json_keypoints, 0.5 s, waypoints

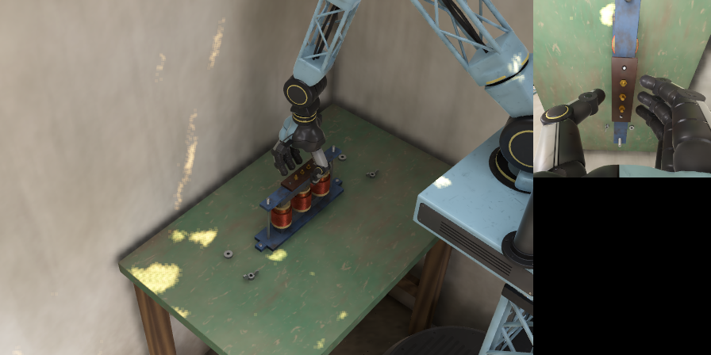R 571 153 978, -1 0 -100, 100 7 -1, 56, tips 0 -42 176, 30 37 178, 0 37 178, -30 38 178. Camera -344 1143 2269, 52 -49 -70, -69 -72 -1
{"arm": {"points": [571.6, 153.4, 1097.8, 533.2, 150.9, 978.0, 608.7, 156.0, 977.6], "thumb": [0.0, -41.7, 175.6], "index": [30.3, 37.3, 177.9], "middle": [0.0, 37.3, 177.6], "ring": [-30.3, 37.8, 178.4]}}

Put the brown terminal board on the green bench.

{"arm": {"points": [571.5, 153.8, 1090.7, 534.1, 151.1, 970.8, 608.0, 156.1, 970.5], "thumb": [0.0, -39.5, 175.4], "index": [30.3, 36.3, 177.7], "middle": [0.0, 36.1, 177.8], "ring": [-30.3, 36.3, 177.9]}}
